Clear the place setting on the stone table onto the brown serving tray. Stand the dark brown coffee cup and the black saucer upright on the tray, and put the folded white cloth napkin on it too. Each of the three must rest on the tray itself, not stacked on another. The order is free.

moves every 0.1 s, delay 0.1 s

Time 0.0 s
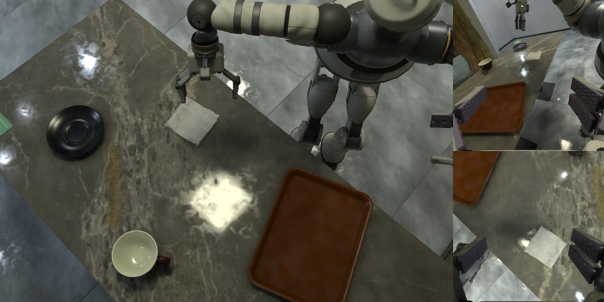C567 R488721381502594465400503500120e553666392 L623719350408532522531528591120e724707385

hold
R499501499
R494505493499498501500
R486511483496495503500
R478518472493493505500e482500501
R471524460489492507500e475500502
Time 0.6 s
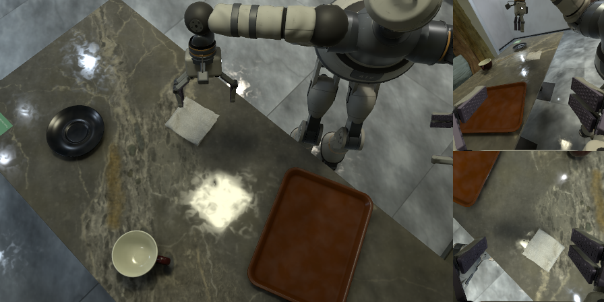C567 R484724376502593463400500495120e549667392 L624719350408532522531528591120e724707385

R467529448485491508500e468503502
R466531437481492509500e463506503
R467530428477495509500e460508505
R469525424474500509500e458510508
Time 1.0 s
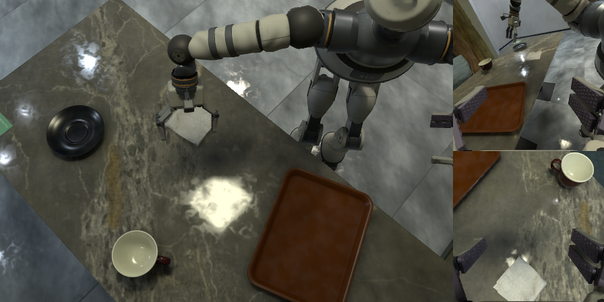C567 R472735358499585447402490484120e538668392 L623719350408532521531528591120e724707385

R470518424472507507500e457512511
R471511429472514504500e456514513
R471503440474519500500e458516516
R471499452478523495500e459518518
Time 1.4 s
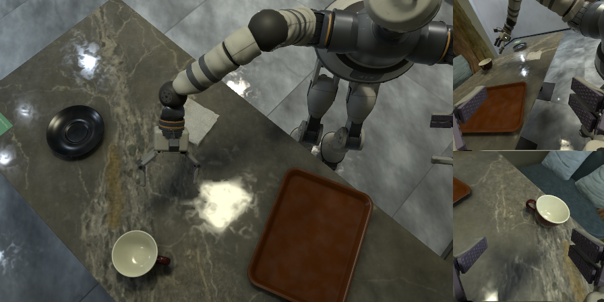C567 R458744324486557419403477501120e515676397 L623719350408532521531528591120e724707385

R472498466482525489500e462520519
R474496478486524485500e466519520
R477498487490522482500e470520519
R482498493492518480500e475519517
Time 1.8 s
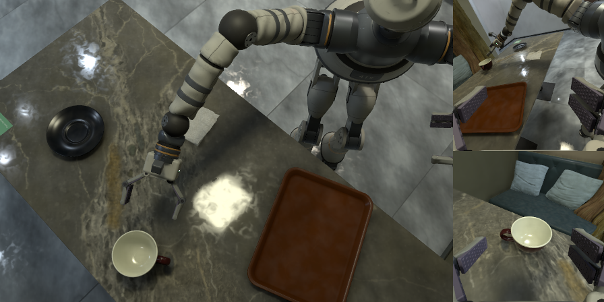C567 R447743310466542416407497537120e501684405 L624719350408532521531528591120e724707385

R488500497494513481500e481516515
R493499500496509484500e485513512
R496498501497506487500
R498499501498503492500
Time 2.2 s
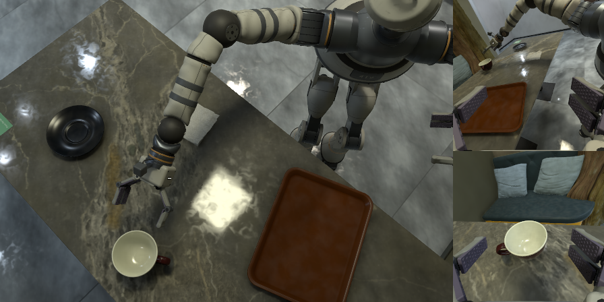C567 R443743309462545419417523552120e495690410 L623719350408532522531528591120e724707385

R499499500
R499501500500500499500
hold
hold
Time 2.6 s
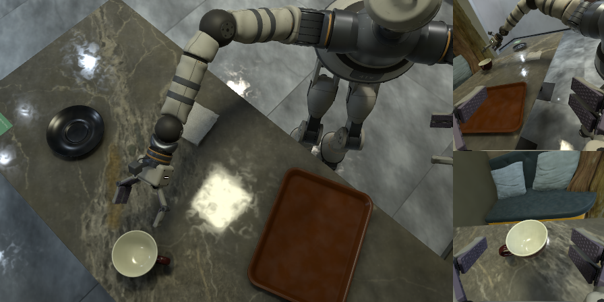C567 R442743310463546419420528553120e494691411 L623719350408532522531528591120e724707385

hold
R492503494501503502460
R482507487501506504460
R473515479502508507460
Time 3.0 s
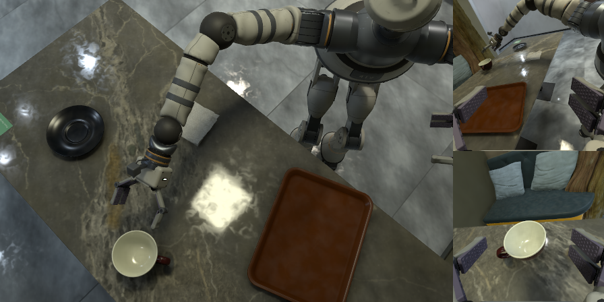C567 R439744307459546421421525556120e495693406 L623719350408532522531528591120e724707385

R469522477503510508500
R474522480502509508460
R483517486501506506460
R491509493500504503500
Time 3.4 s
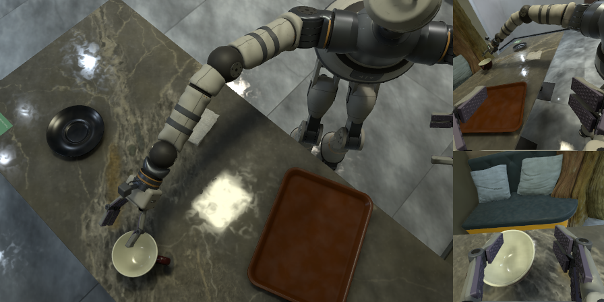C567 R429752300446544428426516565079e499707392 L623719350408532521531528591120e724707385

hold
hold
R499500499500500501500
hold
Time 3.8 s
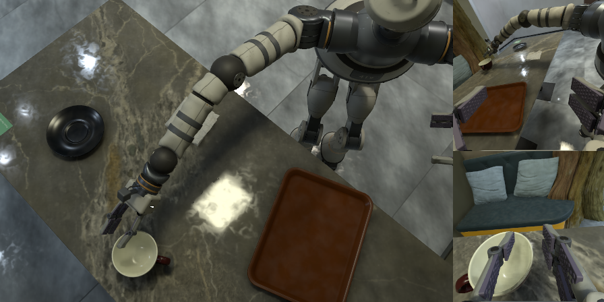C567 R428753299445544429427515566045e500709391 L624719350408532522531528591120e724707385

hold
hold
R500509500
R500519499
R499523498
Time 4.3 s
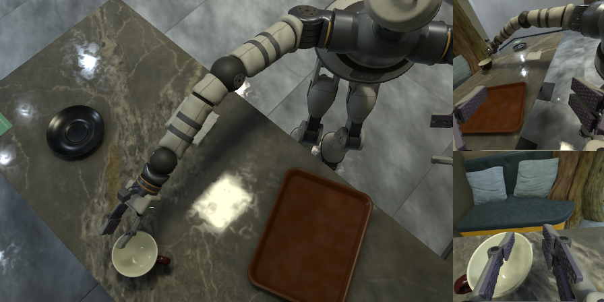C567 R428754299445544429427515566045e500710390 L624719350408532522531528591120e724707385

R499520499
R499512500
hold
hold
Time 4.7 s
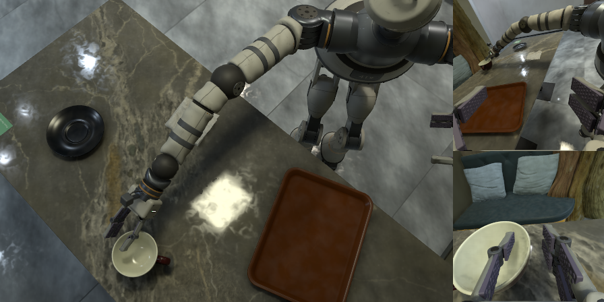C567 R427762298445543429427515566045e500716389 L623719350408532522531528591120e724707385

R500500500500500500460
R500500500500500500460
R500500500500500500460
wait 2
R500500500500500500460
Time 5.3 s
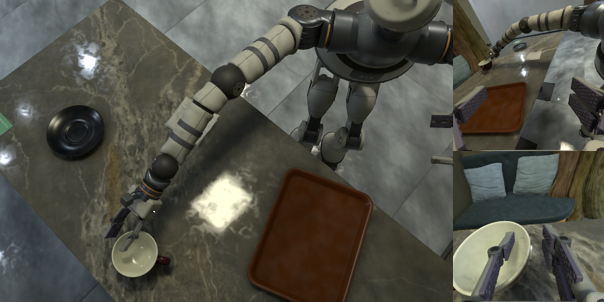C567 R427762298445544429427515566041e500716389 L623719350408532522531528591120e724707385

hold
hold
R501499500
R503494502
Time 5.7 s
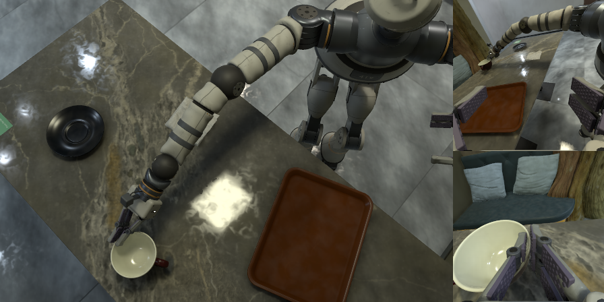C567 R427762298445544429427514566005e500716389 L623719350408532522531528591120e724707385

R504487504
R505478507
R507474508
R506477508
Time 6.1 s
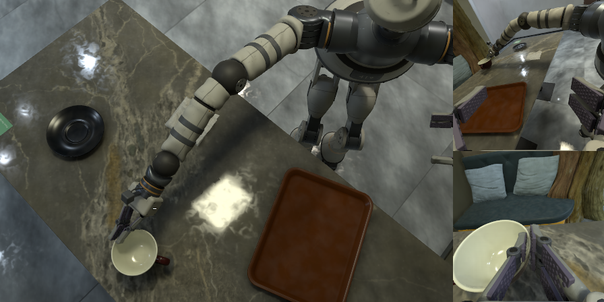C567 R429758300445544429426514566005e501709389 L623719350408532522531528591120e724707385

R504484506
R502492503
hold
hold
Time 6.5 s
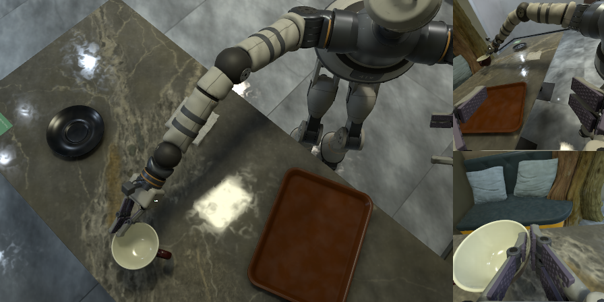C567 R430751302444544429427514566005e503700390 L623719350408532522531528591120e724707385

hold
R508497497499497499500
R519495494499494499500
R531492491499491499500
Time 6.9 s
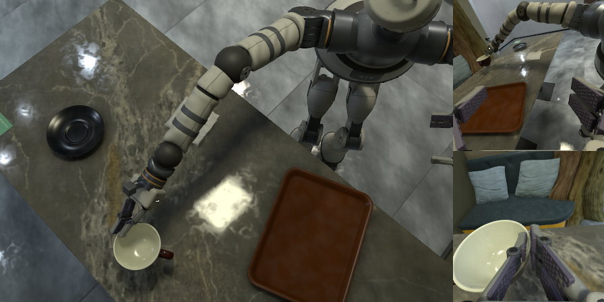C567 R432751302446544428425515564005e503699391 L623719350408532522531528591120e724707385

R541491488500488499500
R549490485500486500500
R554491483500485500500
R556493483499484499500
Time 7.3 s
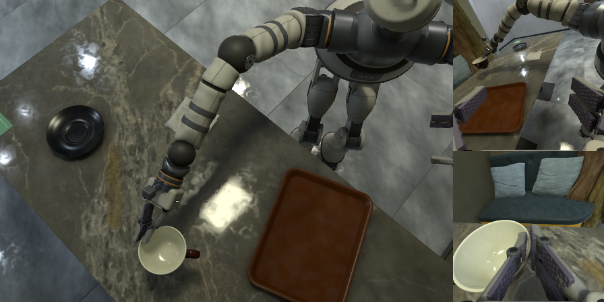C567 R449747296459544420415514551005e505692393 L623719350408532522531528591120e724707385

R556494483499483499500
R556496483499483499500
R556497483500483499500
R556498483500483499500
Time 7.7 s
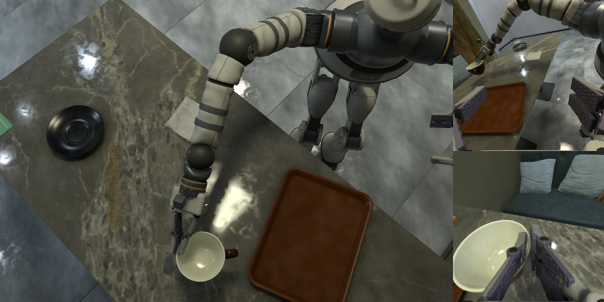C567 R475746288481544412405514528005e506688395 L623719350408532522531528591120e724707385

R556500484499483499500
R556502484499484499500
R557503484499484499500
R556503485499484499500
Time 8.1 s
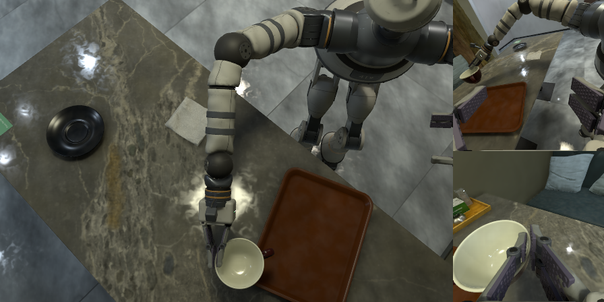C567 R498746281501544410401514506005e502695395 L623719350408532522531528591120e724707385

R554504486499483499500
R553505486499483499500
R553507486499483499500
R554509485499484498500
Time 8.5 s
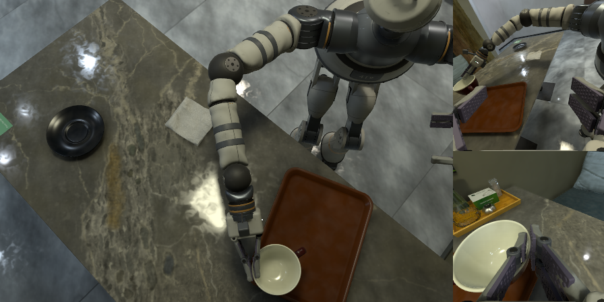C567 R517748275519544412402514485005e499708392 L623719350408532522531528591120e724707385

R553512485499484499500
R552514486499484499500
R551516486500485499500
R546517488500487499500
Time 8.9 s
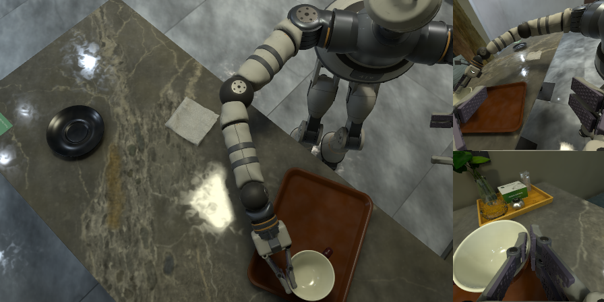C567 R542754268541544420409514461005e509724380 L623719350408532521531528591120e724707385

R537516490500489499500
R522516494500493499500
R510515497500497499528
R502509500
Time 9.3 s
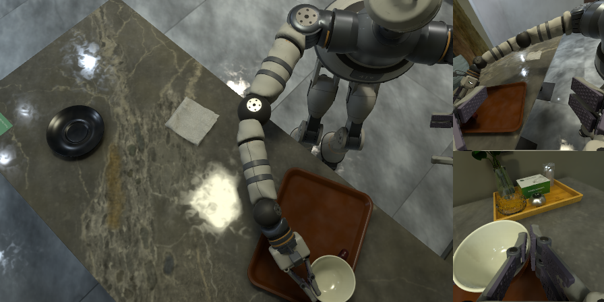C567 R552761265550544425414515451005e518731375 L623719350408532522531528591120e724707385

hold
hold
hold
hold
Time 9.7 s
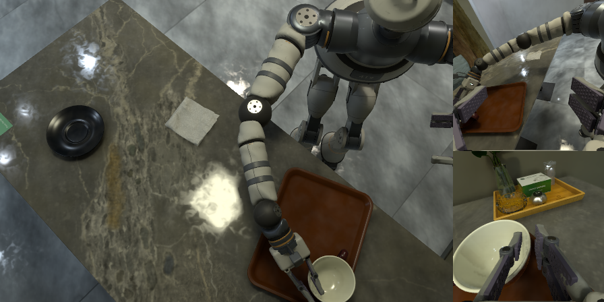C567 R552762265550544425414515451034e518732375 L624719350408532522531528591120e724707385

hold
hold
R499489500
R496478502500501500500
R484473508500504498500
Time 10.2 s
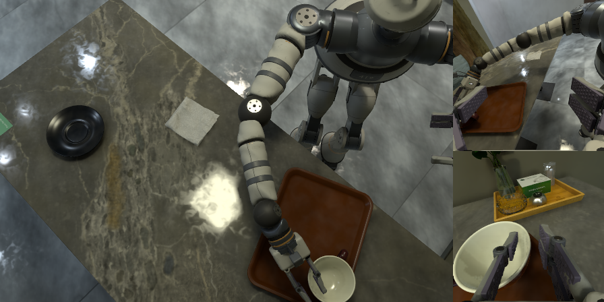C567 R552758265550544425414515452034e516729375 L623719350408532522531528591120e724707385

R469477515500507494500
R457482520500509492500e462488528
R451487522500510490500e463491532
R449490523501511490500e466495535
